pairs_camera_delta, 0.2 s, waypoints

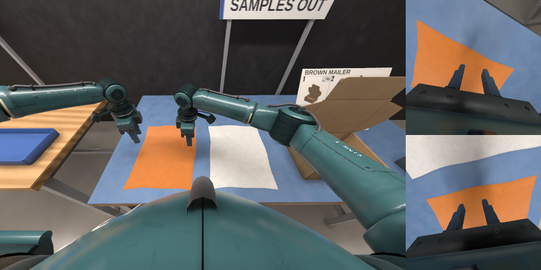R -55 17 577, -2 66 75, -1 75 -66, 40. L -273 4 565, 0 67 75, -21 -73 65, 40. Base. Head 0 49. Camera 528, 0 -66 -75

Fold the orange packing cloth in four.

R: position x=+0 y=+0 z=+0 rotation rx=+0.0 ry=-0.1 rz=+0.1 | L: position x=-2 y=+14 z=+14 rotation rx=+0.3 ry=+8.0 rz=+9.0 | base forward=+0 left=+0 turn_left=+0.0 | head pan=+0.0 tilt=-0.1
